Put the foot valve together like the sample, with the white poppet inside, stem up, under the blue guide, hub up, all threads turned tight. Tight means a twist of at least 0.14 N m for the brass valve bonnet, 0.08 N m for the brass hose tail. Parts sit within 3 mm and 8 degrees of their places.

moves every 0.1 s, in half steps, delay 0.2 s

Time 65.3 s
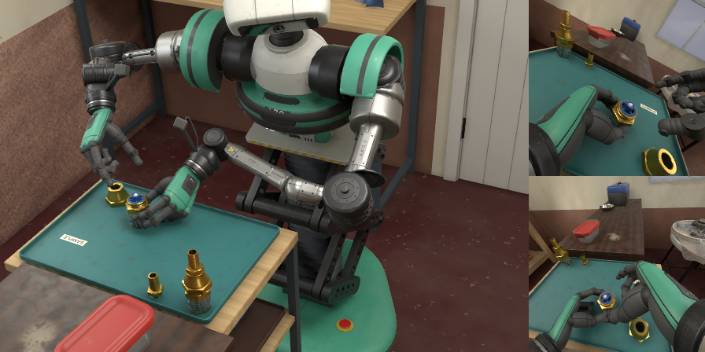C535 R412724581551578464443500418073t515495625i520599626m505567619r490541566l479539560e388718698 L419748575414550494493499600033t515477624i524429625m506429625r490457556l478458551e528734557

Rm501517499
Ri500501500 Lt500483495m499507498
Rt500499500
hold
Lt501481495i500509498m500508498
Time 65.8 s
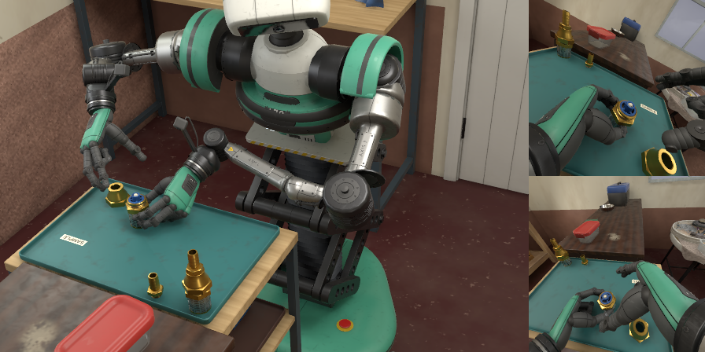C535 R412724581551578464443500418096t515488623i524605624m506606625r490541566l479539560e388718698 L419748575414550494493499600033t515477624i523429625m506429625r490457556l478458551e528734557

Lt501479495i499510498
R500500500501496502500t500504502i500495501m500494501 Lm500509498
R497502502502488503500t500510502i500489501m500489501
R493506508504474509500t500511501i500490500m500487500 Lt500480495
R490510513508454517500t500512500i500493499m500489500
R486514515508440521500t500510500i500493499m500495500 Lt500481495i500509498m500508498
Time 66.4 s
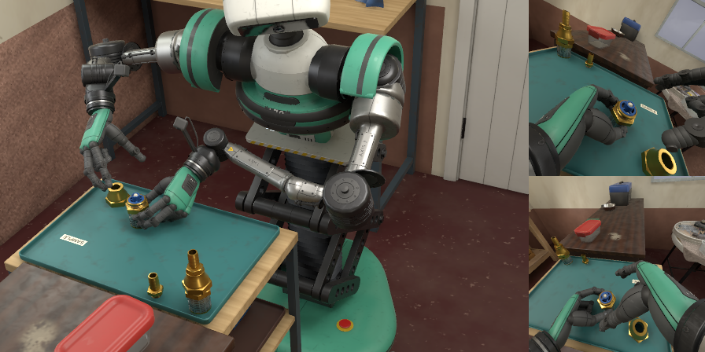C535 R411724582552579468447500415087t515495625i523595627m506598626r490541566l479539560e388717698 L419748575414550494493499600033t515476624i523429625m506429625r490457556l478458551e528734557

R485514516506434525500t500504500i500496500m500495500e486482475 Lt500482496
R486514518502432526500t500504500i500496500m500496500 Lm500507498
R488516521499424528500t500504500i500499500m500498500r500500499l500500499 Li499508498
R488518524497418532500t500499500m500499500r499500500l500500499 Lt500483496
R489518528492414533500t500501500i500499500m500498500l500500499
